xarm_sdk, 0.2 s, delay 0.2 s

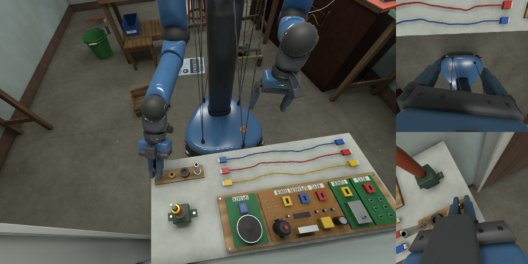R 541 -340 63, 62 -17 -77, -26 -96 0, 13. L 378 62 146, 7 -11 -99, -20 -98 9, 94. Base. Camera 750 -183 637, -52 0 -85, 10 99 -7
right.set_servo_cartesian([541.2, -340.5, 63.5, -179.9, -39.8, -15.4])
right.set_gripper_position(118)
left.set_servo_cartesian([378.5, 62.3, 145.8, 174.8, -5.2, -10.9])
left.set_gripper_position(850)
base.move(0.0, 0.0, 0.0)

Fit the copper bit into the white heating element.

right.set_servo_cartesian([561.5, -330.0, 142.8, -179.9, -39.9, -13.0])
right.set_gripper_position(0)
left.set_servo_cartesian([378.4, 62.4, 145.9, 174.8, -5.3, -10.9])
